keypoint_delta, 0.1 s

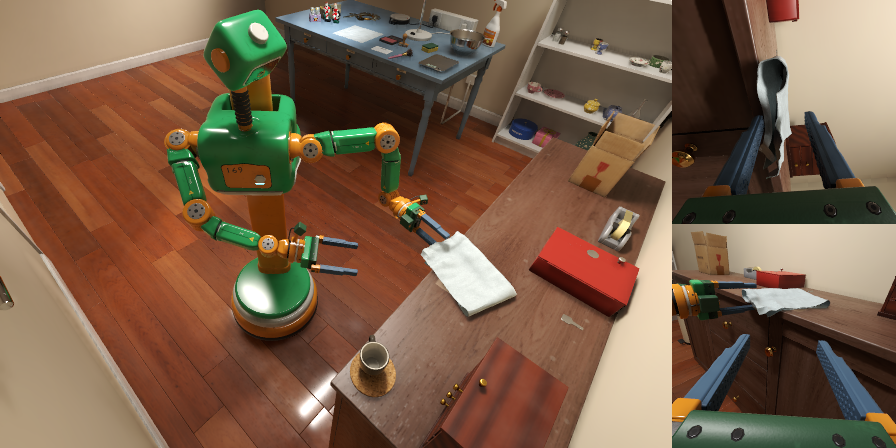R 80 724 563, 99 11 -6, -6 0 -100, 80. L 343 733 641, 60 1 -80, 0 -100 -2, 49. Camera 1554, 3 72 69, 100 -5 0

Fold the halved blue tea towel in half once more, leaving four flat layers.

L499506500501516501501482500
